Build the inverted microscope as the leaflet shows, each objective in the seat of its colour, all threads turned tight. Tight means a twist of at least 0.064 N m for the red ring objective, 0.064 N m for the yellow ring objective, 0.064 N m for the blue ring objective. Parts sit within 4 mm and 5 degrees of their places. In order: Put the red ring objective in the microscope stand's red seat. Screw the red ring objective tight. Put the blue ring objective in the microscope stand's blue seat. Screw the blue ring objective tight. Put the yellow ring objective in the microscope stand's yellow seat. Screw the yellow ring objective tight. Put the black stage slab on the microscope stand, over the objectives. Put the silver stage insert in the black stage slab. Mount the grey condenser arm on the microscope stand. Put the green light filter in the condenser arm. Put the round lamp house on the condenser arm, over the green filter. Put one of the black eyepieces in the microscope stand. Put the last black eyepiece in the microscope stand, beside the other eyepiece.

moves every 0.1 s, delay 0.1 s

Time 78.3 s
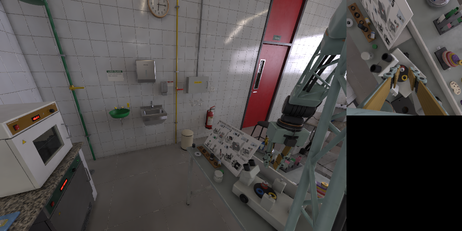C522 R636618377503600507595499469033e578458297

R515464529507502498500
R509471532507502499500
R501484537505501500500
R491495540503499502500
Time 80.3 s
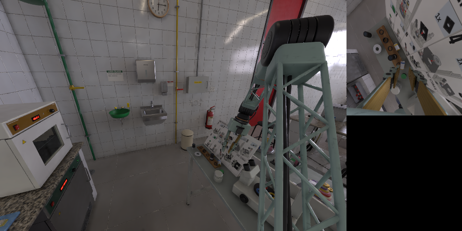C522 R599647432475597498593523472033e586488353

R493514500500500501500
R497508500
hold
hold
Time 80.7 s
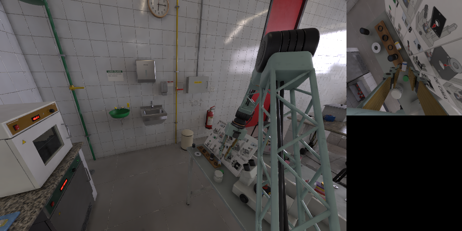C522 R597653433474597497593524472033e587490355

hold
R500500500
hold
hold
R499504500
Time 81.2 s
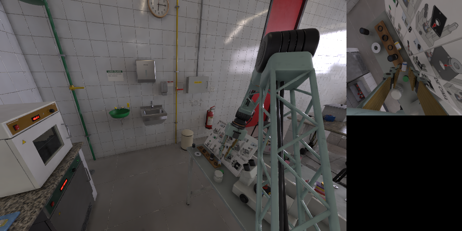C522 R597653433474597497593524472033e587490355

R498509499
R496517499
R494523499
R493527499
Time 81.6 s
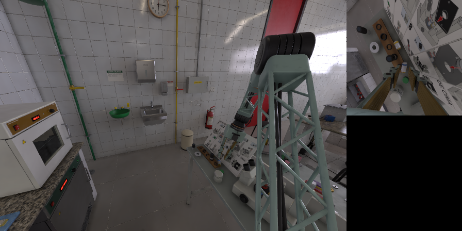C522 R595660432474597497593524472033e587493359

R493527499500500500500
R494521499
R496514500
R498508500
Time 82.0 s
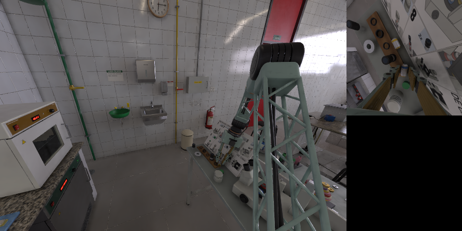C522 R592669432474596497593524472033e588497364

R499505500
hold
hold
hold
R500500500500500500481
